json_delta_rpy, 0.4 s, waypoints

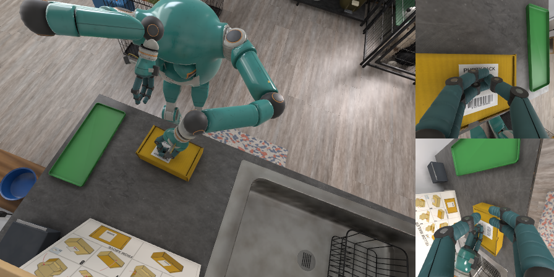R 405 -83 171, 63 -16 -76, -74 19 -65, 14, tips 0 -16 145, 12 15 146, -12 15 147. L 556 19 78, 15 -48 -86, -36 -84 41, 0, tips 0 7 145, 12 -1 145, -12 4 142. Base. Camera 804 162 829, -40 2 -92, -13 99 8

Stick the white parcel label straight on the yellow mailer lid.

{"right": {"position": {"x": -0.5, "y": 0.9, "z": 0.0}, "rotation": {"roll": -0.1, "pitch": 0.1, "yaw": -0.1}, "thumb": {"thumb_x": 0.0, "thumb_y": -0.1, "thumb_z": 0.0}, "index": {"index_x": 0.0, "index_y": -0.5, "index_z": 0.1}, "middle": {"middle_x": 0.0, "middle_y": 0.2, "middle_z": 0.1}}, "left": {"position": {"x": -1.1, "y": 0.9, "z": -6.8}, "rotation": {"roll": 0.8, "pitch": 0.4, "yaw": 0.3}, "thumb": {"thumb_x": 0.0, "thumb_y": -9.5, "thumb_z": -4.1}, "index": {"index_x": 0.0, "index_y": 3.3, "index_z": -1.6}, "middle": {"middle_x": 0.0, "middle_y": -1.6, "middle_z": 2.0}}, "base": {"forward": 0.0, "left": -0.1, "turn_left": 0.0}}
